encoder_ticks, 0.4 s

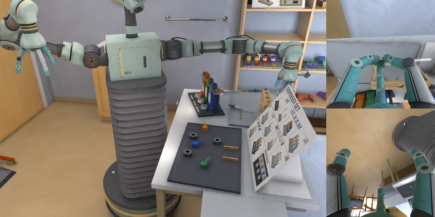R joints 168 73 -126 113 -130 165 57, 278 -417 1176, 0 0 -100, 0 100 0, 142, tips 0 -82 147, 71 41 147, -71 41 147. L joints 106 88 -102 56 -130 115 -66, 303 756 927, 0 0 -100, 100 7 0, 15, tips 0 17 146, 10 -5 145, -16 -10 148. Torso joints 316. Base. Camera 1427 -114 1537, -87 17 -47, 20 98 -2
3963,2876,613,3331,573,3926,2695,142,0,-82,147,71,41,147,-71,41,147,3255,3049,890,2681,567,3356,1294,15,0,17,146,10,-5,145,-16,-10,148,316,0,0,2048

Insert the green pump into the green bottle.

3963,2876,613,3331,573,3926,2695,142,0,-82,147,71,41,147,-71,41,147,3258,3046,892,2677,560,3364,1287,0,0,11,144,6,-7,144,-6,1,142,316,0,0,2048
